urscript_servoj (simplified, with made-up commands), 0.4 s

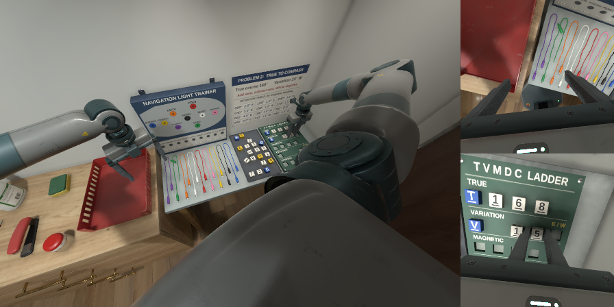R joints 47 87 -91 71 105 -47 3, 341 -789 29, 0 0 -100, -41 -91 0, 33. L joints 86 14 -95 98 -95 84 -95, 560 -22 222, 0 0 -100, 0 -100 0, 128. Torso joints 856. Base. Camera 109 -53 751, 43 -39 -81, -67 -74 0
right: servoj([0.8214, 1.5154, -1.5963, 1.2474, 1.8239, -0.8235, 0.0585])
right: rq_move(190)
left: servoj([1.5016, 0.2440, -1.6648, 1.7145, -1.6545, 1.4705, -1.6637])
left: rq_move(0)
set_torso([0.856])
set_base([0.000, 0.000, 0.0000])

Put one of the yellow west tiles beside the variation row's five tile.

right: servoj([0.8419, 1.5572, -1.5734, 1.3205, 1.7756, -0.8565, 0.1125])
left: servoj([1.5017, 0.2448, -1.6647, 1.7156, -1.6546, 1.4705, -1.6634])
set_base([0.000, 0.000, 0.0005])
